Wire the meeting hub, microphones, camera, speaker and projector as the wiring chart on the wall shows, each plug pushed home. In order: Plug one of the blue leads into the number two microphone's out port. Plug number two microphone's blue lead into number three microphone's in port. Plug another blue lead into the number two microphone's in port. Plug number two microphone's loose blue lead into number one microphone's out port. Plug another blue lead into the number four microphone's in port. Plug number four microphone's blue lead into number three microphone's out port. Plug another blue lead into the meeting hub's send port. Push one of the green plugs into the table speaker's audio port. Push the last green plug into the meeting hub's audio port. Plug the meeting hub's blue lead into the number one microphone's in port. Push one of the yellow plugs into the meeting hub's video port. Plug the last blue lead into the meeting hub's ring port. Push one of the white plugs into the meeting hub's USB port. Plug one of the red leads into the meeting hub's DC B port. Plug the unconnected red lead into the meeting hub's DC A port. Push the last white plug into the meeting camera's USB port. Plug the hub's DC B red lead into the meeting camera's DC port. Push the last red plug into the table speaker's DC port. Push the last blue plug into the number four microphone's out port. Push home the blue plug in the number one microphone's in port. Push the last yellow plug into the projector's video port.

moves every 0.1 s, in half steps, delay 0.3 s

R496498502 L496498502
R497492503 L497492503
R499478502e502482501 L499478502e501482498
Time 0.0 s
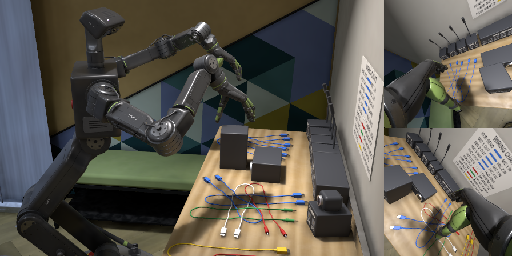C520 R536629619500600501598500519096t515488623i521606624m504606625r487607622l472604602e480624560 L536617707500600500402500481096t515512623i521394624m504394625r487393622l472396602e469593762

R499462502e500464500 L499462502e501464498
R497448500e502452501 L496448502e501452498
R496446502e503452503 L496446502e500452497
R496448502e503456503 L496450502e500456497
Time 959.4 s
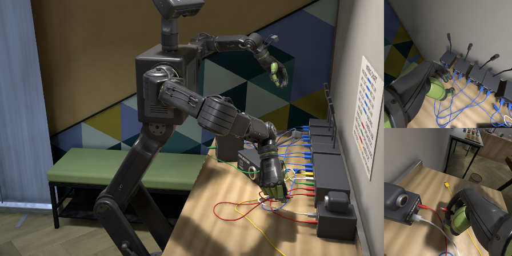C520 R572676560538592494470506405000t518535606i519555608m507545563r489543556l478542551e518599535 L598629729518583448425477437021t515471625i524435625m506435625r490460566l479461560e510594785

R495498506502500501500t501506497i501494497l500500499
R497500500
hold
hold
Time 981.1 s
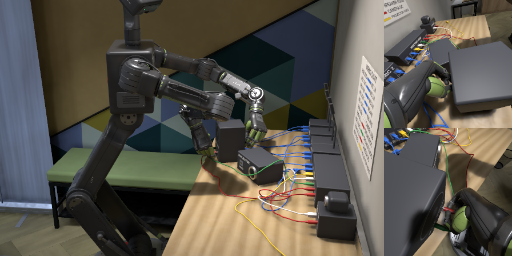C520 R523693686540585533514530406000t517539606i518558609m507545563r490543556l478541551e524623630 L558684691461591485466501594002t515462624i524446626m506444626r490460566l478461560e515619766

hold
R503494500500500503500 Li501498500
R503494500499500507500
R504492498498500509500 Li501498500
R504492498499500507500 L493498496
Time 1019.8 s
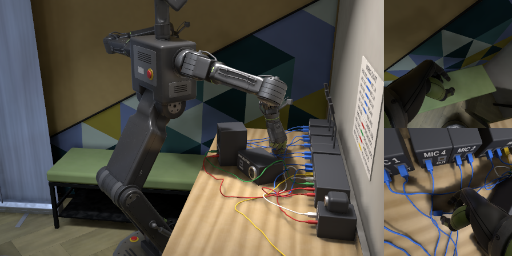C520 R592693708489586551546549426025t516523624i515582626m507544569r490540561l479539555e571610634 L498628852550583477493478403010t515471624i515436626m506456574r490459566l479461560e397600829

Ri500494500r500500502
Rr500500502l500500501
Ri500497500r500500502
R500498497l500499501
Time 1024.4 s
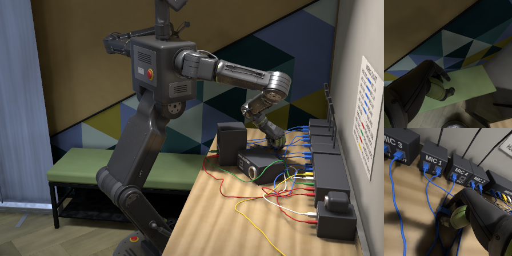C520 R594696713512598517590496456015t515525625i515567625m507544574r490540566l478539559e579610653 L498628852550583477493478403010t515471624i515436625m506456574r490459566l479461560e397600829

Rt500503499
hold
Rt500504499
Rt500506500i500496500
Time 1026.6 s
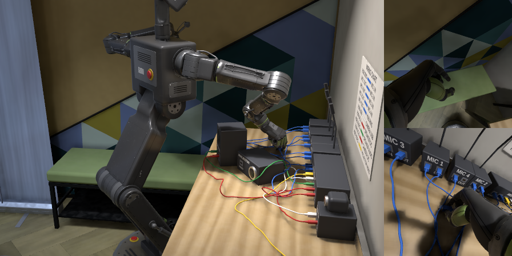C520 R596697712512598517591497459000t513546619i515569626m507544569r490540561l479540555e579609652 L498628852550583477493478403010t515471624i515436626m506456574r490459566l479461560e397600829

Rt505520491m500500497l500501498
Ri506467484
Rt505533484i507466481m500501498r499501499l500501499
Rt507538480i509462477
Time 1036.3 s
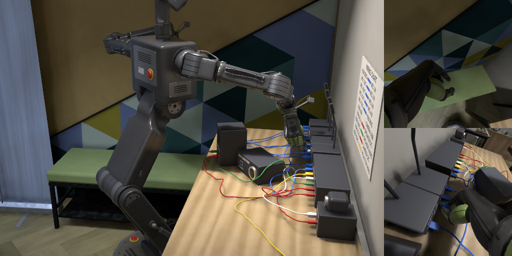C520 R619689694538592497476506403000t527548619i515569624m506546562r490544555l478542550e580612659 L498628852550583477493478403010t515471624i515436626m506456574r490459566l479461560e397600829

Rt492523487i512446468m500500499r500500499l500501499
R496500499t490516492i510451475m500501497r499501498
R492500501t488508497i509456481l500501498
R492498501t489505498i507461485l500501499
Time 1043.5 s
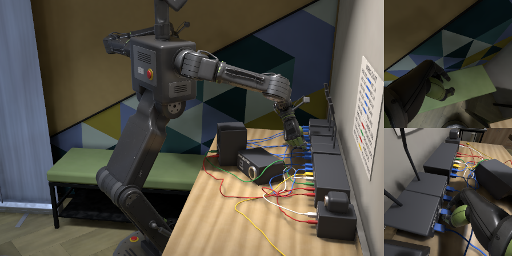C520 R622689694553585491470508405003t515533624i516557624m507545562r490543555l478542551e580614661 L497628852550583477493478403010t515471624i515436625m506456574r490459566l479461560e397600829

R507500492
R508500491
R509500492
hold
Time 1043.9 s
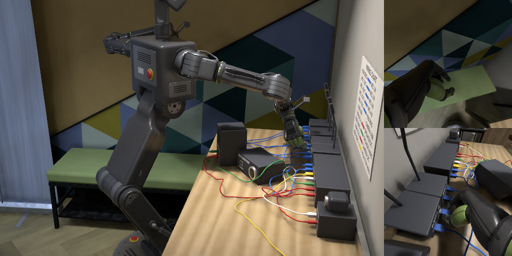C520 R622689694553585491470508405003t514533624i516557624m507545562r490543555l478542551e580614661 L497628852550583477493478403010t515471624i515436625m506456574r490459566l479461560e397600829

R509500492
hold
hold
hold
R511500491
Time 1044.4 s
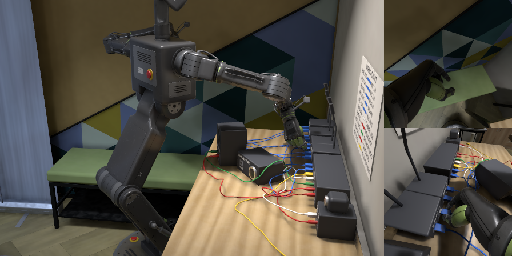C520 R622689694552585491470508405002t514534624i516557625m507545562r490543555l478542551e580614661 L497628852550583477493478403010t515471624i515436626m506456574r490459566l479461560e397600829

hold
R511498491
hold
R511500491
hold
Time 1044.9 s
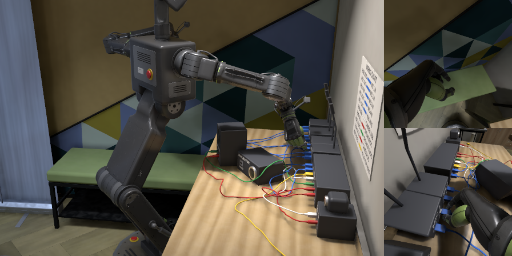C520 R622689693552585491470508405002t514534624i516557625m507545562r490543555l478542551e580614661 L497628852550583477493478403010t515471624i515436625m506456574r490459566l479461560e397600829

hold
R512500492
R513500491501504498500t514543474
R515498492501506498500
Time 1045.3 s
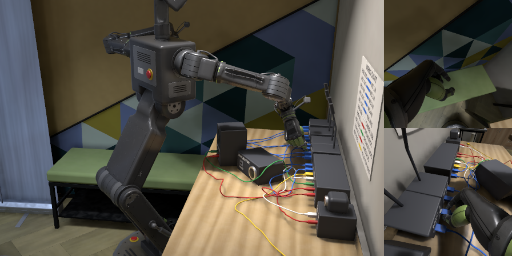C520 R622689693552585491470508405002t513534624i516557625m507545562r490543555l478542551e580614661 L497628852550583477493478403010t515471624i515436626m506456574r490459566l479461560e397600829

hold
R513500491498504499500
hold
hold
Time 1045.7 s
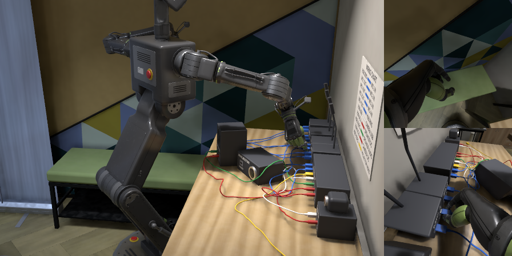C520 R623689693552585490469509405002t513534624i516558625m507545562r490543555l478542551e580614662 L497628852550583477493478403010t515471624i515436626m506456574r490459566l479461560e397600829

hold
R511498491
R511498491500504497500
R513498491500506497500
R513498491501506498500
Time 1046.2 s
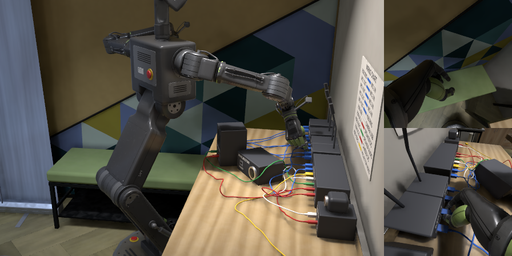C520 R623689693552585489468508406002t514534624i516558625m507545562r490543555l478542551e580614662 L497628852550583477493478403010t515471624i515436625m506456574r490459566l479461560e397600829

hold
hold
hold
R515498489500504497500t516542475
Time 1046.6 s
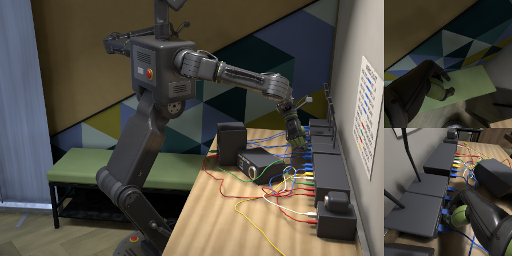C520 R624689693552585489466508406002t513535624i516558625m507545562r490543555l478542551e580615663 L497628852550583477493478403010t515471624i515436626m506456574r490459566l479461560e397600829

hold
R516498490500506497500t508543475i509459473
R518498489
hold
R513500491498502499500
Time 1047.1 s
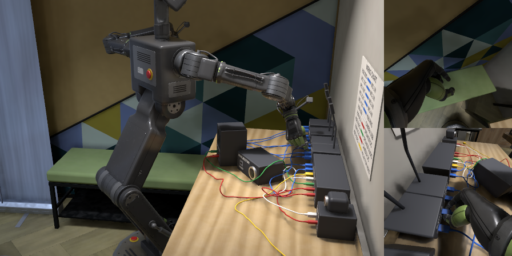C520 R624689693551585488464508407002t513535624i516558625m507545562r490543555l478542551e580615663 L497628852550583477493478403010t515471624i515436626m506456574r490459566l479461560e397600829

hold
Rt514541476
hold
hold
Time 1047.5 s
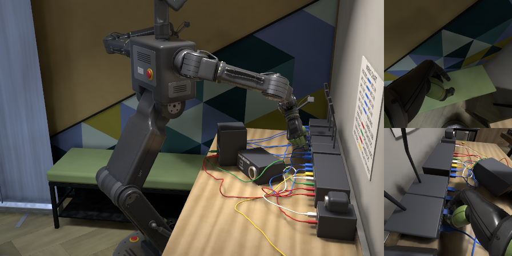C520 R625689693551585487462508408001t508536623i516559625m507545562r490543555l478542551e580615664 L497628852550583477493478403010t515471624i515436626m506456574r490459566l479461560e397600829

R505500491500496497500t515539479i509461476
R498500493500492497500t514537480i508462478
R494500495500490500500t514536481i508464479
R490498496500490500500t513535482i508465480
R490498496500492500500i507466481
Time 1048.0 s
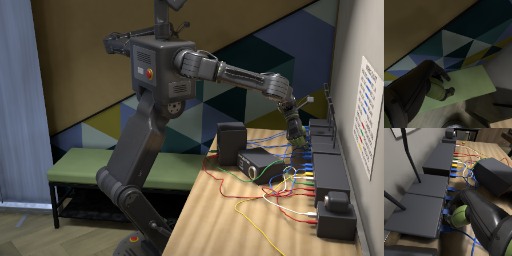C520 R624689693552584488464509407001t509536623i516559625m507545562r490543555l478542551e580615664 L497628852550583477493478403010t515471624i515436625m506456574r490459566l479461560e397600829

Rt511535482
Rt510535483i507467482
hold
hold
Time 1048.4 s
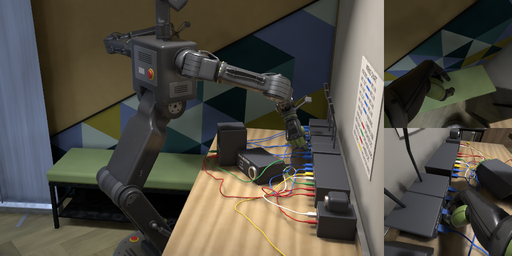C520 R624689693553584491470509405002t512534624i516558625m507545562r490543555l478542551e580614661 L498628852550584477493478403010t515471624i515436625m506456574r490459566l479461560e397600829

R497498497t508527488i505475488
R500498497t502510497i501491497
Rt500499500i500501500
Rt501497500i500504500
Rt501496500i500505500
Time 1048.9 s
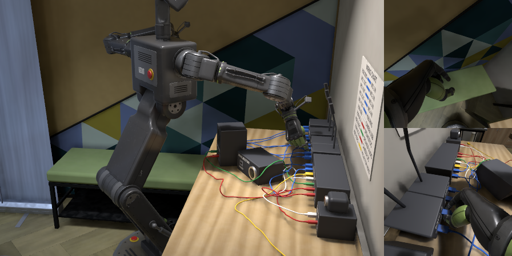C520 R624689693553584491470509405003t512533624i516557625m507545562r490543555l478542551e580614661 L498628852550583477493478403010t515471624i515436625m506456574r490459566l479461560e397600829

R498496499t503493500i500509500m500499505r500498504l501498504
R492486501t503495500i499506500m500499504r500499503l500499503
R486474504500500500500t502498500m500499507r500498507l501498505
R481466510499496504500m500500506r500499504
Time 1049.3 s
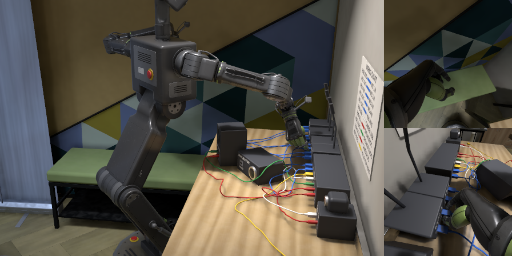C520 R624689693553584491470509405009t512529624i516562625m507545562r490543556l478542551e580614661 L498628852550583477493478403010t515471624i515436626m506456574r490459566l479461560e397600829

R477464517496492507500l500500502
R474466527495486512500t501501500m500501503r500500502l500500502
R473470537494480516500m500500502r500500502e507476522
R478476534494480516500m500500502r500500502e509468529
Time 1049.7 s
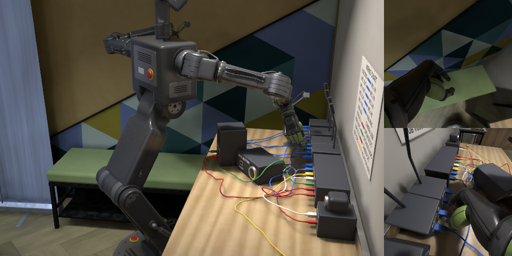C520 R620684695551585491472507404015t514526624i515567625m507544570r490540562l479540556e580612660 L498628852550583477493478403010t515471624i515436626m506456574r490459566l479461560e397600829

R483482525495486512500r500500502l500500502e508470528
R491490511498492506500m499500502r500500502e504482514
Rl501500501
hold
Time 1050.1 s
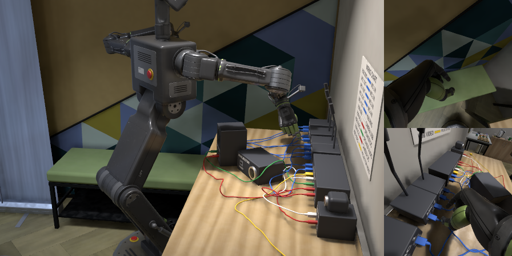C520 R615678702543590494484501401014t515526624i515567625m507544573r490540564l478540558e582607664 L498628852550583477493478403010t515471624i515436625m506456574r490459566l479461560e397600829

R500500497l501499501
hold
hold
R498498499
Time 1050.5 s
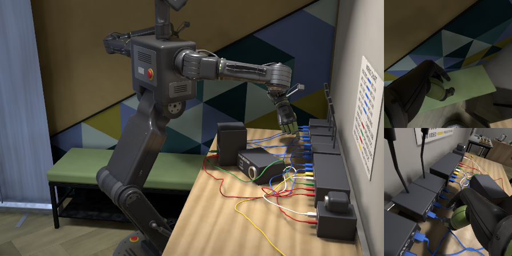C520 R615677703542591494486500401014t515526624i515567625m506544574r490540566l479540559e582605665 L498628852550583477493478403010t515471624i515436625m506456574r490459566l479461560e397600829

hold
R500498500
R505500515498500499500
R512504532500500497500
R518506547498500496500
R521506555498500496500
R521506561500500494500
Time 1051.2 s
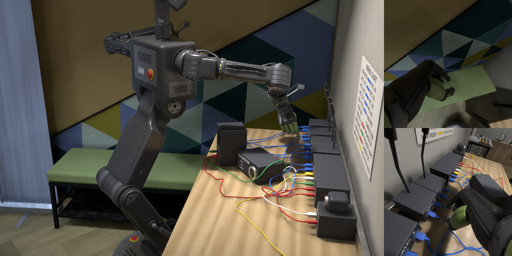C520 R615678704542590494486500401014t515526624i515567625m506544574r490540566l479539560e583605667 L498628852550583477493478403010t515471624i515436626m506456574r490459566l479461560e397600829

R521508561498502493500
R521508558498500493500
R521506555500500494500
R518504547500500494500
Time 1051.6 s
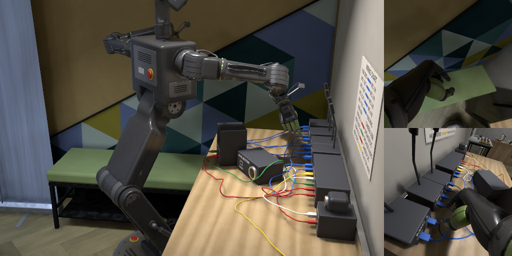C520 R620679716545589493486499401014t515526624i515567625m506544574r490540566l479539560e582608680 L498628852550584477493478403010t515471624i515436626m506456574r490459566l479461560e397600829

R512504535
R507502517
hold
hold
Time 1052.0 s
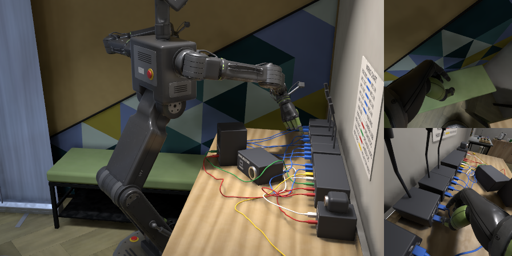C520 R624681728548587491485498401014t515526624i515567625m506544574r490540566l479539560e579611695 L498628852550583477493478403010t515471624i515436626m506456574r490459566l479461560e397600829

hold
hold
hold
R505508497501504498500t500503500i500498500l500500499
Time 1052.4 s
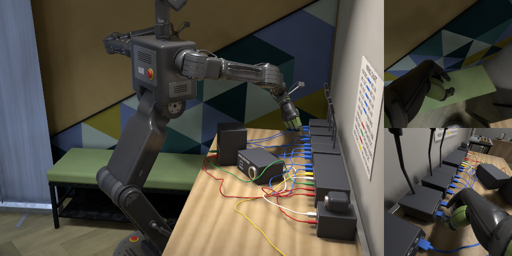C520 R625682731549587491485498401014t515526624i515567625m506544574r490540566l479539560e578612698 L498628852550583477493478403010t515471624i515436625m506456574r490459566l479461560e397600829

R510520495504506498500t501514497i502487497m500500498r500500498l500501498
R511524494506506500500t501505499i501495499m500500499r500500499l500500499
R511522494t501516495i502484495m500500497r500500498l500501498
R507520495t499492502i498507502m500500501r500500501l500500501
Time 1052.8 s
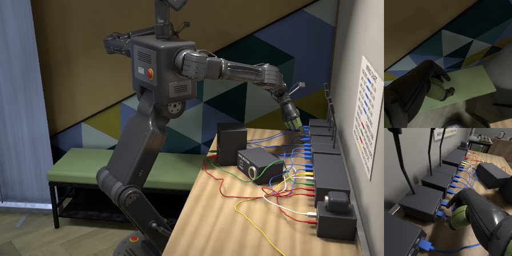C520 R626683731549587491483499401012t515528624i515566625m506544574r490540566l479539560e577612698 L498628852550583477493478403010t515471624i515436626m506456574r490459566l479461560e397600829

R505516497
Rt499486504i498512503
Rt498490502
Rt500497500i500502500
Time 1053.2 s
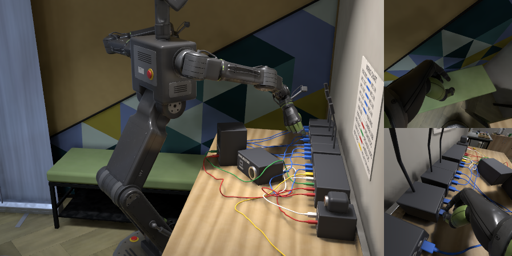C520 R628687730549587492481501402000t516537622i516558623m506544573r490540565l479539559e576615700 L497628852550583477493478403010t515471624i515436625m506456574r490459566l479461560e397600829

R500498497t500501500
Ri500499500
Rt500502500
hold
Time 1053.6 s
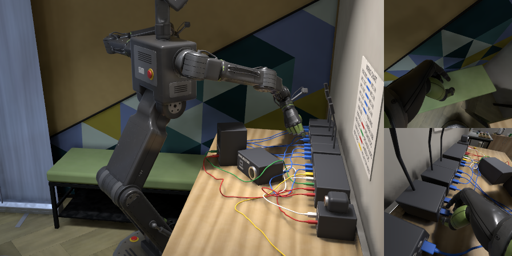C520 R629689730549587492481501402015t515525625i515567625m506544574r490540566l478539559e575616701 L498629852550584477493478403010t515471624i515436625m506456574r490459566l479461560e397600829

hold
R497500497t500506500i500495500
R496500499
R496498499t500505500i500495500
Rt500505500i501495500
Rt500501500i501495500
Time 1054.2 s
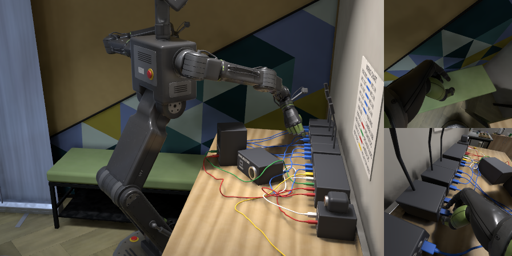C520 R628689730549587492481501402009t515530625i515564626m506544574r490540566l478539559e575617701 L498628852550583477493478403010t515471624i515436626m506456574r490459566l479461560e397600829

Rt500509497i501491497
Rt503526489i504475489m500500497r500500498l500500498
Rt506541478i508462477r500500497l501500497
Rt507544474i509460473m500500497
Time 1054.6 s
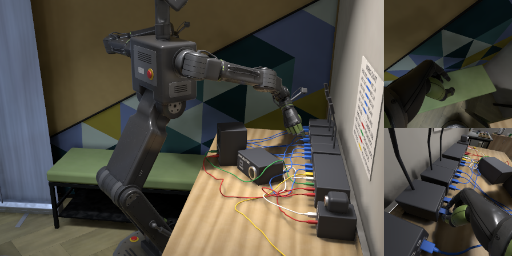C520 R628689730549587492481501402005t515532625i516560626m506544574r490540566l478539559e575617701 L498628852550583477493478403010t515471624i515436626m506456574r490459566l479461560e397600829

Ri508459473m500500497r500500497l501501497
Rm500500497r500500497
Rm500500497l500500498
Rm500500497r500500497l500500498
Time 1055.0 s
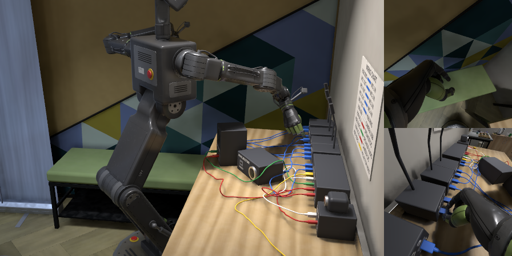C520 R628689731549587492481501402001t515535624i516559625m506544571r490540563l479539557e575617701 L498628852550583477493478403010t515471624i515436626m506456574r490459566l479461560e397600829

R500498494
R501498496t507542476m500500497r500501497l500501498
R502498494
R504498495i509458473m500500497l500501498
Rm500501498r499501499
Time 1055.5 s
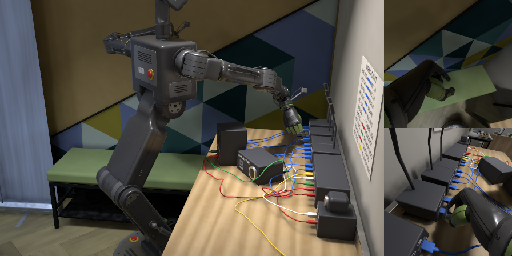C520 R628689731549587492481501402001t515536624i516559625m506544567r490540559l479540553e575617701 L498628852550583477493478403010t515471624i515436626m506456574r490459566l479461560e397600829

hold
hold
R504498495501502498500m500500499r500501499
R505498494
R508498494
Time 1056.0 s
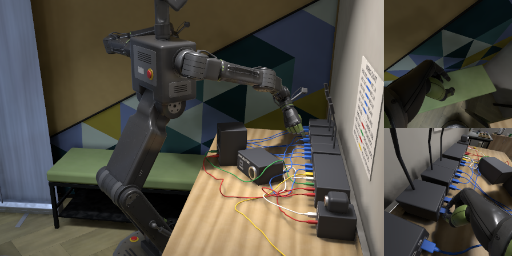C520 R628689731549587492481501402001t514536624i516560625m506545563r490542557l478541551e575617702 L497628852550583477493478403010t515471624i515436625m506456574r490459566l479461560e397600829

hold
hold
hold
hold
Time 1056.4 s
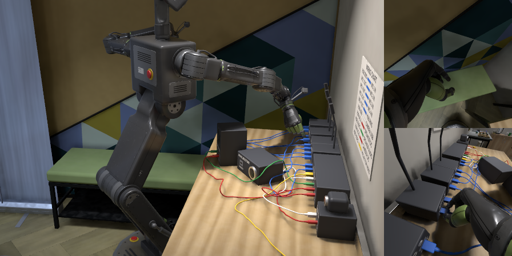C520 R629689731549587492480502402001t514536624i516560625m506545563r490542556l478541551e575617702 L497628852550583477493478403010t515471624i515436626m506456574r490459566l479461560e397600829

R507498495500502500500
R508498494
R508498494498502499500
R509498492
hold
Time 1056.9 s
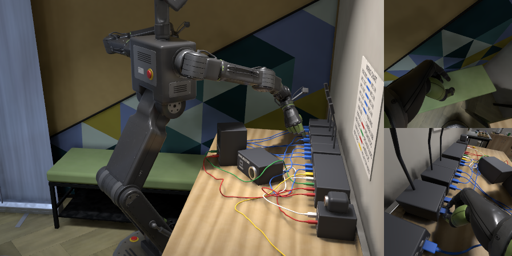C520 R629689731548587491480501402001t514536624i516560625m506545563r490542556l478541551e575617702 L497628852550583477493478403010t515471624i515436625m506456574r490459566l479461560e397600829

Rt509541476i510458473l500501500
hold
hold
R508496494500502500500
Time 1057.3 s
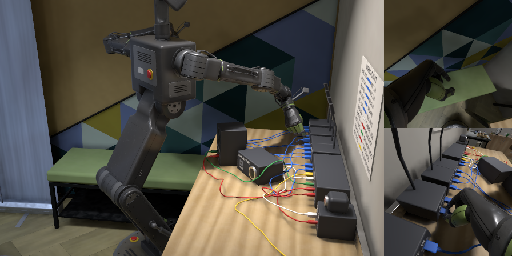C520 R629689731549587490479501402001t514536624i516560625m506545562r490542556l478541551e574617704 L497628852550583477493478403010t515471624i515436626m506456574r490459566l479461560e397600829

R509496492502502501500
R511494494502502504500
hold
R508494494500502500500
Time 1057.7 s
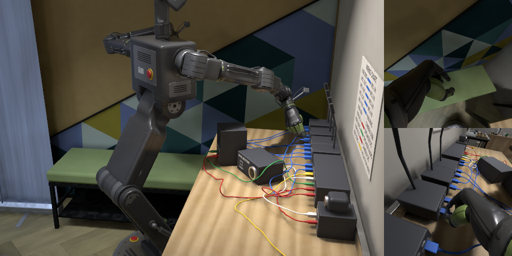C520 R630689731548587490478501402001t514536624i516560625m506545562r490542556l478542551e574617704 L497628852550583477493478403010t515471624i515436626m506456574r490459566l479461560e397600829

hold
hold
R509494492500502500500
R511494494
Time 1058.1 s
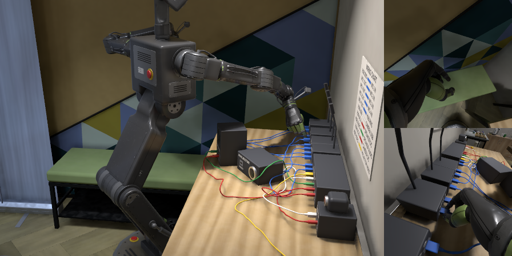C520 R630689731546588490477501403001t514536624i516560625m506545562r490542556l478542551e573617705 L497628852550583477493478403010t515471624i515436626m506456574r490459566l479461560e397600829

R512494492502502501500
R512494492
hold
Rt510541476r500501500
